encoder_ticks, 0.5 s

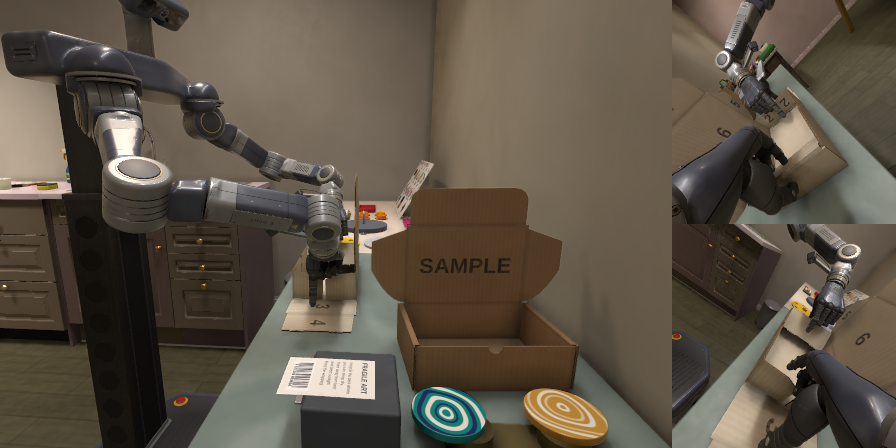R joints 44 62 -92 65 110 -68 -79, 481 -135 34, -9 11 -99, -2 99 11, 71, tips 15 -12 123, 16 106 124, 6 43 75, -10 40 66, -22 39 60. L joints 48 60 -93 82 98 -53 -68, 491 88 62, 14 -13 -98, -4 99 -13, 15, tips 16 -25 123, 15 -68 125, 7 -43 71, -10 -41 63, -22 -39 57. Torso joints 605. Base. Camera 615 -932 357, -11 97 -21, 99 11 -1
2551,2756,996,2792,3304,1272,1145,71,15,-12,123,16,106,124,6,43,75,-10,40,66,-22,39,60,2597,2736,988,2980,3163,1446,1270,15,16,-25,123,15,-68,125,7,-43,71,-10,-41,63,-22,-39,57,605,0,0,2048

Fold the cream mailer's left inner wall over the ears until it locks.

2543,2755,993,2777,3304,1267,1146,71,15,-12,123,16,106,124,6,44,75,-10,41,68,-21,39,60,2587,2757,976,2977,3149,1437,1282,0,16,-31,124,16,-59,124,7,-43,72,-10,-41,63,-21,-39,57,603,0,0,2048
